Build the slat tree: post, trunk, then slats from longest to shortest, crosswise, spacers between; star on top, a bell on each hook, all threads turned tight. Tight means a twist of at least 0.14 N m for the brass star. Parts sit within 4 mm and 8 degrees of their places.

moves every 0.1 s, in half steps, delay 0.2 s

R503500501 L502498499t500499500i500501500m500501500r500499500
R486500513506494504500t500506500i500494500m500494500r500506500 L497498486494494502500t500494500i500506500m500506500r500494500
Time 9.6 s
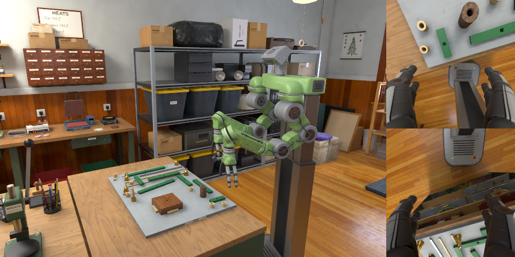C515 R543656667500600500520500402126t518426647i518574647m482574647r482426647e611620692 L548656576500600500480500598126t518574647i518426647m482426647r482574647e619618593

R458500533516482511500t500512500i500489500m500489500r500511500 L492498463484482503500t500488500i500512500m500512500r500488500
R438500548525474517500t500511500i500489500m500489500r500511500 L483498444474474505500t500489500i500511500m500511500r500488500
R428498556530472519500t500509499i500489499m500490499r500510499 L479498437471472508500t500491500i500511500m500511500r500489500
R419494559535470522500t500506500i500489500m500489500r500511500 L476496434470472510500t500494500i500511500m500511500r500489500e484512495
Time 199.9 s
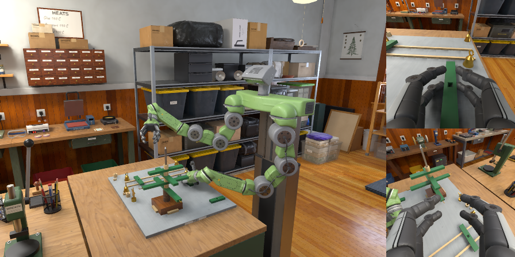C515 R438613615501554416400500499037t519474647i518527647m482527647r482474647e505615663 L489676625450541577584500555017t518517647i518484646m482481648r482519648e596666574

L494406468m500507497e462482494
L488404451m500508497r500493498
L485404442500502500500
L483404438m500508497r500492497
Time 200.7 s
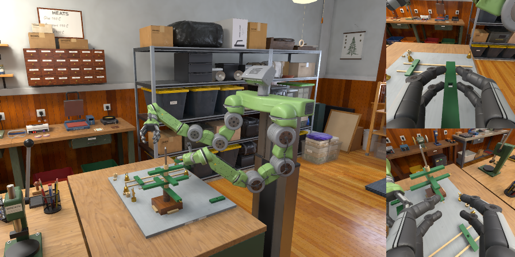C515 R438613615501554416400500499037t519474647i518527647m482527647r482474647e505616663 L484638608451540577584500554017t518517647i518484646m482481647r482519647e578653567

L485406437m500510496r500490496
L483406438r500489496
L486406439m500511496
L486406439r500488496
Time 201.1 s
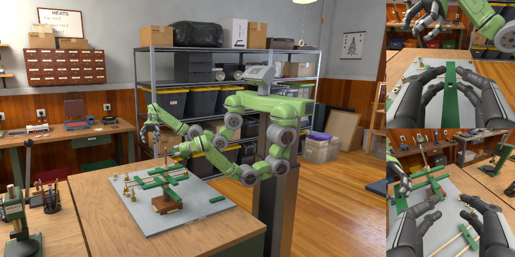C515 R438613615500554416400500499037t519474647i518527647m482527647r482474647e505616663 L480621596451540578585500553017t518517647i518484646m482481647r482519647e570643562

L485408436500502500500
L483410432m500512496
L482424422r500487496
L478448410m500513496
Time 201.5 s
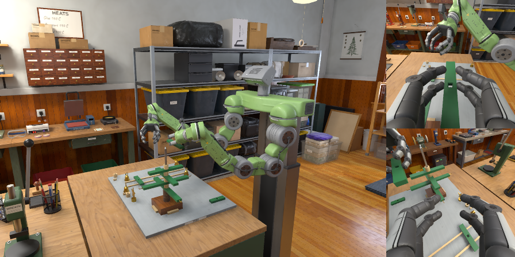C515 R438613615500554416400500499037t519474647i518527647m482527647r482474647e506616663 L476601583452541578585500552017t518517647i518484646m482481647r482519647e560627553

L476472403
L476492405501500502500r500486495
L483510424m500514495
L492524456
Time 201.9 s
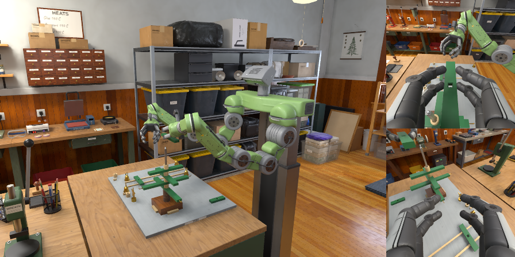C515 R438613615500554416400500499037t519474647i518527647m482527647r482474647e506616663 L471589564453541578586499552017t518517647i518484646m482481647r482519647e555612542

L499528484r500485495
L503516497498500501500m500515495
hold
Lm500516495r500484494
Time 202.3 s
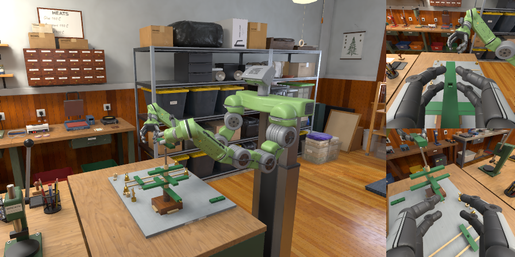C515 R438613615500554416400500499037t519474647i518527647m482527647r482474647e506616663 L468594553453540579586500551017t518517647i518484646m482481647r482518647e554610537

hold
hold
Lm500517494r500483494
hold
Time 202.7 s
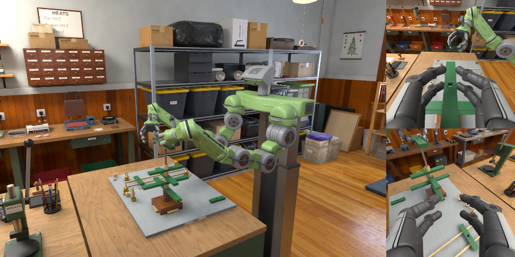C515 R438613615501554416400500499037t519474647i518527647m482527647r482474647e506616663 L468594553453541579586500551017t518517647i518484646m482482647r482518647e554610537

hold
L504500501r500482494
L506502498501498502500m500518493
L505504496
L503506497500498500500r500482493
L504508499m500519493r500481493
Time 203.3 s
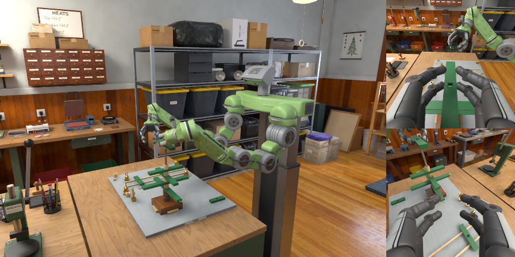C515 R438613615501554416400500499037t519474647i518527647m482527647r482474647e506616663 L468595553452540578585500552017t518517647i518484646m482482647r482518647e554611537

L504508501
L504508499m500519492r500481492
L502508499m500520492
L504510499r500480492
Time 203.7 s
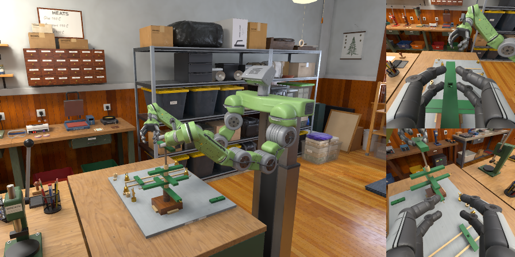C515 R438613615501554416400500499037t519474647i518527647m482527647r482474647e506616663 L468597553452540578585500552017t518517647i518484646m482482647r482518647e555612537

L504510501
L504508499
Lm500521491
Lr500479491
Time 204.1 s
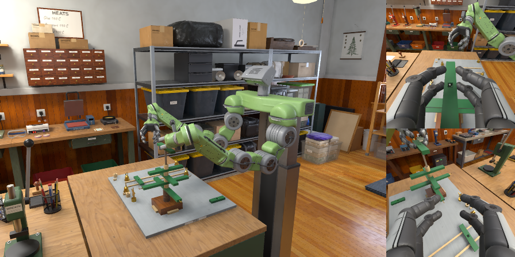C515 R438613615501554416400500499037t519474647i518527647m482527647r482474647e506616663 L468599553452540578585500552017t518517647i518484646m482482647r482518647e555613538

hold
hold
L503516501t500496500i500504500m500508497r500492497
L503538501t500496499i500505499m500509497r500491497
L502556499t500492497i500511496m500515495r500485495
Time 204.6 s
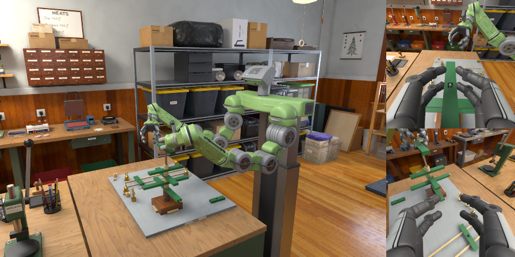C515 R438613615501554416400500499037t519474647i518527647m482527647r482474647e506616663 L468599553452540578585500552017t518516647i518484646m482482647r482518647e555614538

L502562499t500489494i500516492m500522491r500478491
L502556499i500514493m500523490r500477490
L502544499m500522491
L502534499t500496498i500507497r500478491
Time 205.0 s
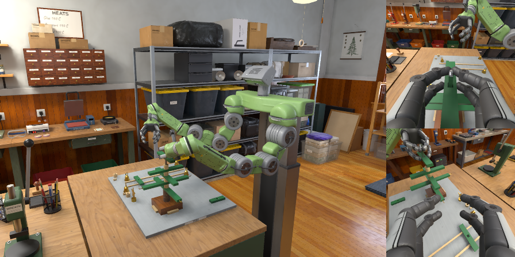C515 R438613615501554416400500499037t519474647i518527647m482527647r482474647e506616663 L467613553452540578585500552000t518507643i518495642m482482647r482518647e557622539

L504526499
L504512499t500501500i500501499m500515494r500485494
Lt500511503i500488503m500502498r500498498
L503500501t500517504i500480505m500493500r500507500
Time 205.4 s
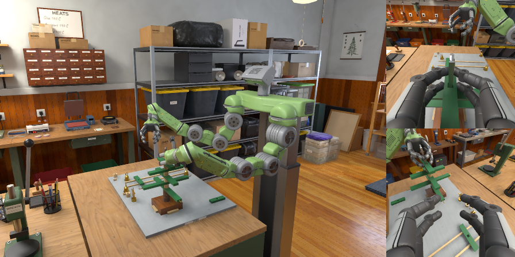C515 R438613615501554416400500499037t519474647i518527647m482527647r482474647e506616663 L467618553452540578585500552000t518508643i518495642m482482647r482518647e558625539

Lt500516503i500481504m500492500r500508500
L504498501t500509501m500492500r500508500
Lm500496500r500504500
Lm500499500r500501500
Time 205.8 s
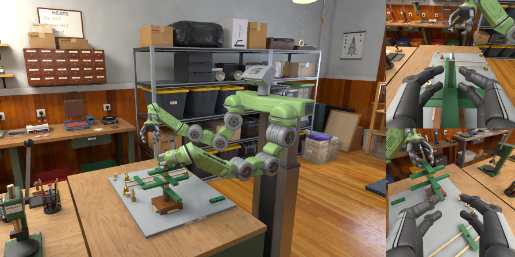C515 R438613615501554416400500499037t519474647i518527647m482527647r482474647e506616663 L467619553452540578585500552033t518525647i518476647m482474647r482525647e558625540

Lm500501500
Lr500499500
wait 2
R487510506500510500500i500499500m500499500r500501500 L510488486502502499500t500501500i500499500m500499500r500501500
R471526514500522500500 L518478473
R452542520500532500500 L525464462i500499500
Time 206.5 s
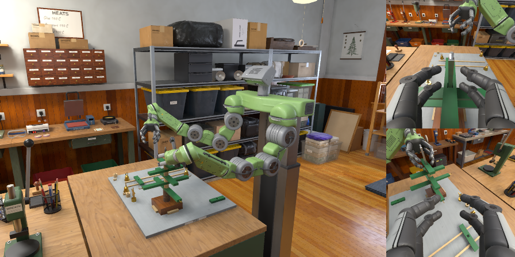C515 R437613615498554416400500502037t519474647i518527647m482526647r482474647e506617663 L468618552453540578586500552036t518526647i518474647m482474647r482526647e558625539

R439552525500540500500 L531454454
R430558530500546500500 L537456441
R428560531501550502500 L541464435
R427560529501550502500 L543478433
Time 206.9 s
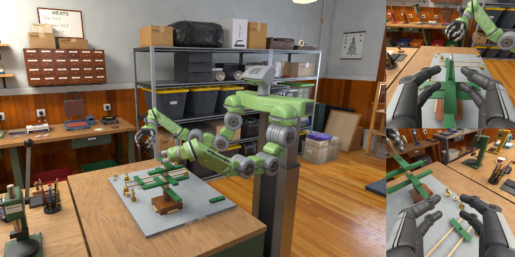C515 R425623620480555419403501525036t519474647i518526647m482526647r482474647e506623665 L473611544453540579586499552038t518527647i518473647m482473647r482527647e559620535

R426560529501550502500 L541492433
R426560529501550502500 L531498447
R426562529501550502500 L521500468
R426562529501550502500 L512500485
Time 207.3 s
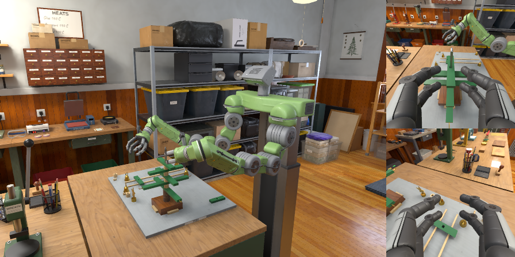C515 R406638628450555433420501560036t519474647i518526647m482526647r482474647e508634664 L481607528453540579586499552038t518527647i518473647m482473647r482527647e563613527

R426562529501550502500
R426562529501550502500
R427560527501550502500
R431560526501548502500
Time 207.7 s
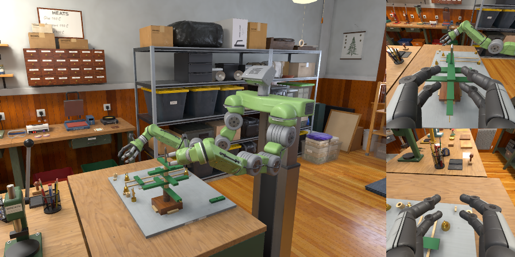C515 R389651635430555454446501584036t519474647i518526647m482526647r482474647e507639661 L482607527453540579586499552038t518527647i518473647m482473647r482527647e564613526

R439556521501542504500
R462550513501528504500
R485538505501514502500 L504498501501500502500
R499520503
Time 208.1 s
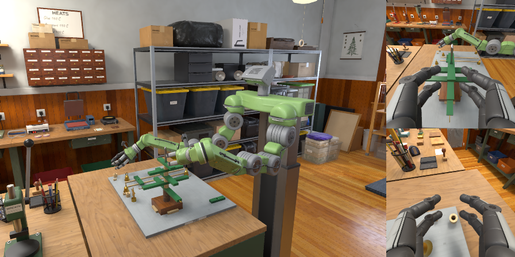C515 R376664640420555475471500596036t519474647i518526647m482526647r482474647e503639657 L482607526453540579586499552038t518527647i518473647m482473647r482527647e564613526

R503506501
hold
hold
R502510499
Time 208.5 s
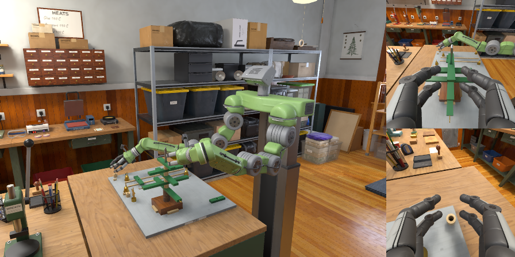C515 R375667641419555477473500596036t519474647i518526647m482526647r482474647e503639657 L482607527453539579586500552038t518527647i518473647m482473647r482527647e564613526

R502524499
R504532499
R504530501
R504526501
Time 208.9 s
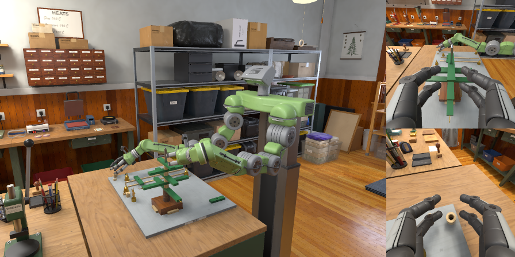C515 R375671640419555477473500596036t519474647i518526647m482526647r482474647e503641657 L482607526453539579586500552038t518527647i518473647m482473647r482527647e564613526

R503520501
hold
hold
R502496499
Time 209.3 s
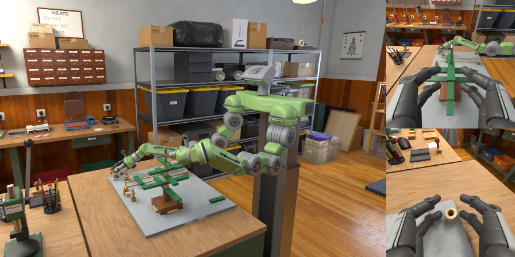C515 R375676640419555477473500596036t519474647i518526647m482526647r482474647e503642657 L482607527453539579586500552038t518527647i518473647m482473647r482527647e564613526

Rt500506500i500494500m500494500r500505500
Rm500490500
Rt500506500i500494500m500495500r500505500
Rt500506500i500494500m500495500r500505500
Rm500497500r500505500
